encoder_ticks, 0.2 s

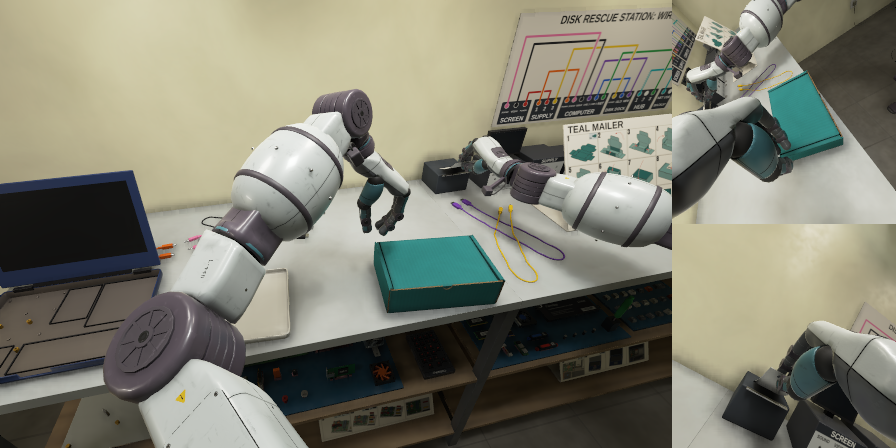R joints 111 43 -77 79 -4 -34 84, 1088 -258 136, 77 2 -64, 64 2 77, 0, tips 22 50 152, 29 66 155, 6 67 154. L joints 119 35 -63 84 98 -93 -38, 801 127 160, -2 21 -98, -6 98 21, 15, tips 21 -41 153, 30 -76 155, 6 -76 155. Torso joints 286. Base. Camera 249 325 586, 80 -16 -58, -21 -98 -2
3316,2535,1172,2950,1997,1663,3003,0,22,50,152,29,66,155,6,67,154,3404,2451,1328,2999,3164,993,1619,15,21,-41,153,30,-76,155,6,-76,155,286,0,0,2048

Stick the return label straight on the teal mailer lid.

3346,2561,1162,3002,2046,1632,2975,0,23,56,151,29,61,153,6,65,153,3405,2451,1328,3000,3164,993,1620,15,21,-40,153,30,-75,154,6,-76,155,286,0,0,2048
